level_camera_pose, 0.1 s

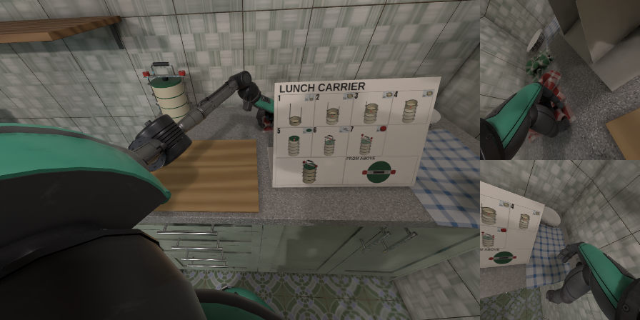R 481 168 214, 0 100 0, 63 0 78, 70, tips 15 4 124, 24 89 125, 6 89 125, -10 40 66, -21 39 59. L 97 418 622, 1 98 18, -100 2 -3, 14, tips 15 -26 125, 15 -67 126, 6 -44 74, -10 -40 66, -22 -39 60. Base. Head 38 42. Camera 1362, -3 71 71, 100 4 0
R620542303500600500563500578070t500500500i500500500m500500500r500500500l500500500 L524605406501598518400502497014t500500500i500500500m500500500r500500500l500500500 B500500500 E500500

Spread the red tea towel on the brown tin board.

L525606406502598518400503497015t500501500
